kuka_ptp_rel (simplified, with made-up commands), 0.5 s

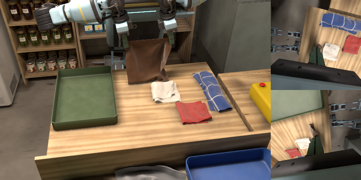R joints 132 35 -77 115 111 -95 -6, 408 -96 203, -3 16 -99, -100 0 3, 2. L joints 152 25 -101 109 119 -97 -11, 409 112 205, -5 21 -98, 100 0 -5, 2. Torso joints 369. Base. Camera 1527 -199 832, -78 10 -62, 14 99 -1

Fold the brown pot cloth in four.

R: PTP_REL {A1 3.83, A2 -2.52, A3 2.43, A4 -8.13, A5 1.87, A6 -4.70, A7 -3.88}
R: GRIP(3.0)
L: PTP_REL {A1 4.11, A2 -5.18, A3 -0.70, A4 -9.95, A5 0.60, A6 -8.60, A7 -5.04}
L: GRIP(0.1)
